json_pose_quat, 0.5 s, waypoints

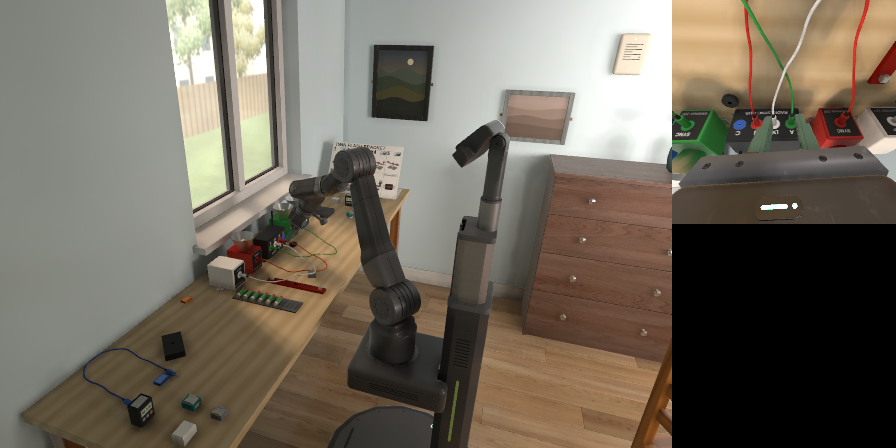R 570 -328 104, 47 3 -88, -9 100 -1, 33. Base. Camera -171 1144 870, 32 -86 -40, -94 -35 1
{"arm": {"position": [0.570, -0.328, 0.104], "rotation": [0.240, -0.044, 0.970, 0.006], "gripper": 0.033}, "base": [0.000, 0.000, 0.000]}

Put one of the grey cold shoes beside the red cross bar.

{"arm": {"position": [0.465, -0.269, 0.094], "rotation": [0.203, -0.177, 0.963, 0.033], "gripper": 0.043}}
